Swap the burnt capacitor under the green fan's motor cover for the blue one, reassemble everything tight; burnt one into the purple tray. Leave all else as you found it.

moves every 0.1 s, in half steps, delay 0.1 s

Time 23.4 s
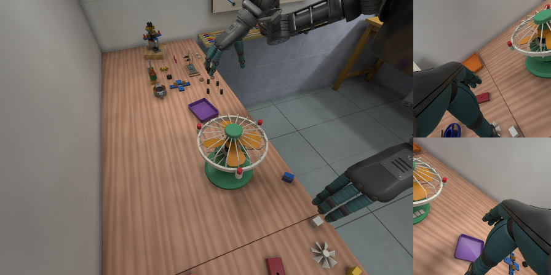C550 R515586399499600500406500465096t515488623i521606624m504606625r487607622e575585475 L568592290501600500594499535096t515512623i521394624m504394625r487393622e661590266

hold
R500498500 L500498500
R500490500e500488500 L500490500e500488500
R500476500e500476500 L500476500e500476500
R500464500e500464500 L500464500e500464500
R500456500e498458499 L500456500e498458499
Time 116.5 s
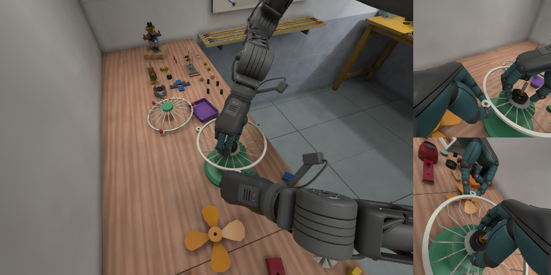C550 R516609336501600501434502425044t515517624i524576625m506577625r490541566e551571442 L518605308508576564599499489005t515468624i516441626m507455564r490457556e627564263

R498500499503620504500
R498500499503618504500e564512385
R502500501503582504500
R502500501504538502500
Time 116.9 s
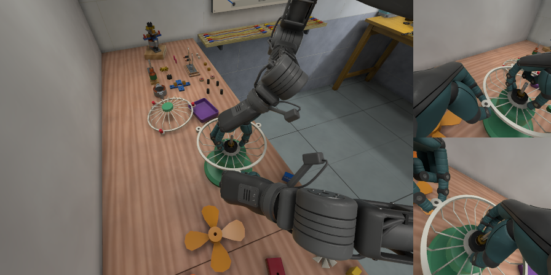C550 R516609336501600500400501499044t515517624i524576625m506576625r490541566e569577421 L518605308508577564599499489005t516468624i516441626m507455564r490457556e627564263

hold
Lt501491497i501508497
R500500500t500503500i500496500m500496500 Lt502488496i502511496m500500499
R498500499t500505500i500495500m500495500 Lt501491498i501508498
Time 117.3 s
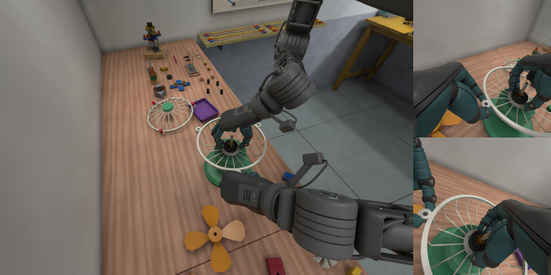C550 R516609336500600501401500516044t515517624i524576625m506576625r490541566e571577416 L518605308508577564599499489005t516468624i516441626m507455564r490457556e627564263

R496500498499498502500i500495500m500495500 Li501507498
R496500498497496501500t500504500i500495500m500495500
R499502502498492499500t500499500i500495500m500495500
R499502502500480500500t500501500i500499500m500499500
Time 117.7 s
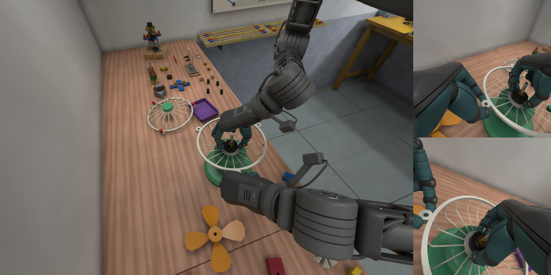C550 R516609335499600501401499514036t515520624i524571625m506571626r490541566e570577417 L518605308508577564599499489005t515468624i516441626m507455563r490457556e627564263

R500500500500462500500t500510498i499496499m500496498r500500499
R502500501500432500500t501519496i499494498m500494497r500500497
R500500500500402500500t501521495i499491498m500491497e437486596 Lm500500501
R500500500500386500500r500500497
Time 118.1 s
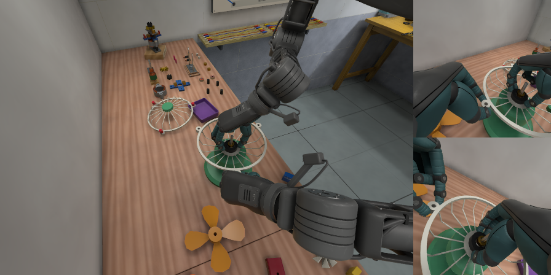C550 R516609335500600501402500478033t515522624i524570625m506570625r490541564e563576430 L519605308508576564599499489005t515468624i516441626m507455563r490457556e627564263

R500500500500382500500t501520495i499489498m499490497r500500497
R500500500499380497500 Lt503490497i502510497
R500500500499380497500r500500497 Lt502492497i501508497m500500499
R500500500499384497500
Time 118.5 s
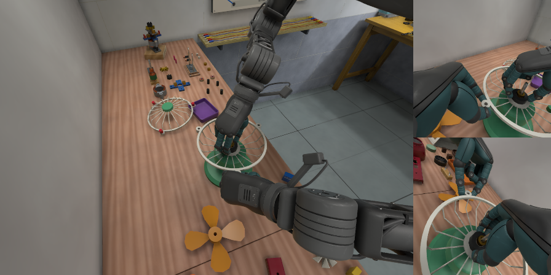C550 R515609335499600501452500413033t515522624i524570626m506570625r490541561e542566445 L518605308508577564599499489005t515468624i516441626m507455564r490457556e627564263

R500500500499390497500t502520495r500501497 Lt502492498
R499500502499392497500 Lt502491498i501507498m500501500
R499500502501392498500
R500500500501390498500r500501498
